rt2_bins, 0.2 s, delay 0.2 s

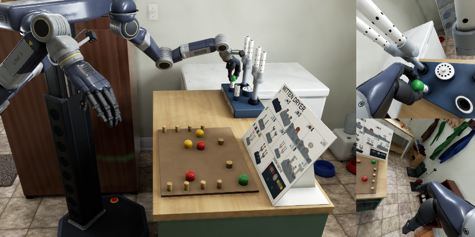R 464 -361 370, 0 0 -100, 100 0 0, 96, tips 15 -12 123, 21 106 124, 4 106 125, -13 107 122, -28 104 102. L 437 647 131, 0 0 -100, -16 -99 0, 27, tips 15 -26 124, 24 -68 125, 6 -68 125, -10 -43 56, -22 -42 51. Base. Camera 1016 -884 756, -45 75 -48, 86 52 1

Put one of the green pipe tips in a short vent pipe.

0 128 128 128 128 128 128 0 128 128 128 128 128 128 128 128 128 128 128 128 128 128 128 128 128 128 128 128 128 161 128 131 128 128 126 128 128 126 128 128 128 128 128 128 128 128 128 128
